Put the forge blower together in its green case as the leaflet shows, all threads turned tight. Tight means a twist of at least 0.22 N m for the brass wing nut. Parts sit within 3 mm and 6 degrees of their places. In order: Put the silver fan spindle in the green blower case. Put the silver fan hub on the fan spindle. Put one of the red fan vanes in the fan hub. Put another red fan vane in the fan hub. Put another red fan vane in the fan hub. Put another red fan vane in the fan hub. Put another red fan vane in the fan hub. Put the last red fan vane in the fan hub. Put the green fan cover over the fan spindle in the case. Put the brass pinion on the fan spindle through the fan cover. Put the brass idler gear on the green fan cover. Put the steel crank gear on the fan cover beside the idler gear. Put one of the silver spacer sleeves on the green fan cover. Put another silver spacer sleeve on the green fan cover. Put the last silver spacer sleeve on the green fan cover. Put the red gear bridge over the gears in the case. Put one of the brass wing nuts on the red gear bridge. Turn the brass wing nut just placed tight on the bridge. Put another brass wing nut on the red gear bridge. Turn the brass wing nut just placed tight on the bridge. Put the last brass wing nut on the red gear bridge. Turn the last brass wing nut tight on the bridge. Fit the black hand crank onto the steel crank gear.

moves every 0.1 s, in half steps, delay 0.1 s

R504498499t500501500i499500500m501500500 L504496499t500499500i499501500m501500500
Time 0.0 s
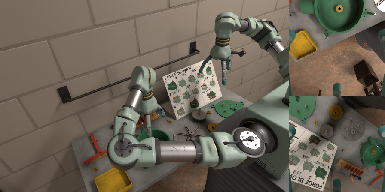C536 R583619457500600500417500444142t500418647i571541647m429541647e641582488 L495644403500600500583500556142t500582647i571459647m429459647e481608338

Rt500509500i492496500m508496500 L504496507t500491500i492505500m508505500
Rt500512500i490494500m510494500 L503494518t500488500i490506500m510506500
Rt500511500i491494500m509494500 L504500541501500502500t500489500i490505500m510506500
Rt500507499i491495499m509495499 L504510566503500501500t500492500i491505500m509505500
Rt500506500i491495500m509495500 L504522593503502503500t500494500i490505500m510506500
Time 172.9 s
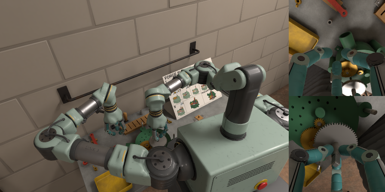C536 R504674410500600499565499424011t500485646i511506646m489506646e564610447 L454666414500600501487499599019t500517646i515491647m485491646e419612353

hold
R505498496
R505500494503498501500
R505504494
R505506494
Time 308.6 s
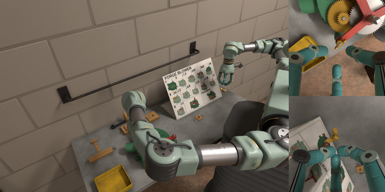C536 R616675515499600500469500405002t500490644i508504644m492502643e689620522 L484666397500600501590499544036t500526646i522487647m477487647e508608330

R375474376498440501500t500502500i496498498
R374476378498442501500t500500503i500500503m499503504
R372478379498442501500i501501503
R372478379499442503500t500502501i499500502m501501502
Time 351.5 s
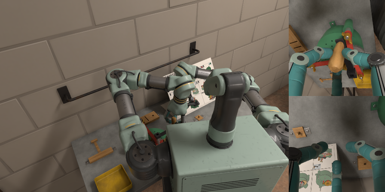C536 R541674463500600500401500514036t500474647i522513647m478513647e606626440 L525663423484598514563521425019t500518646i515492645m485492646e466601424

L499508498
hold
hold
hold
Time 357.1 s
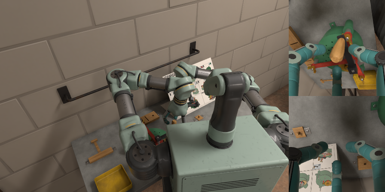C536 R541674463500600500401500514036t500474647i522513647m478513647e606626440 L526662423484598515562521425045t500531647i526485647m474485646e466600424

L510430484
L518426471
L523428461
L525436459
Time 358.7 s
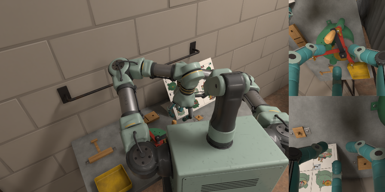C536 R541674463500600500401500514036t500474647i522513647m478513647e606626440 L531644414484598515562521425045t500531647i526485647m474485646e472587421

hold
hold
hold
hold
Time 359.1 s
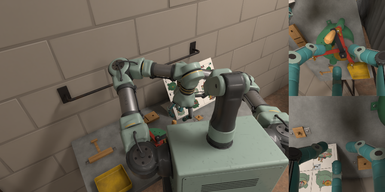C536 R541674463500600500401500514036t500474647i522513647m478513647e606626440 L531644414484598515562521425045t500531647i526485647m474485646e472587421

done
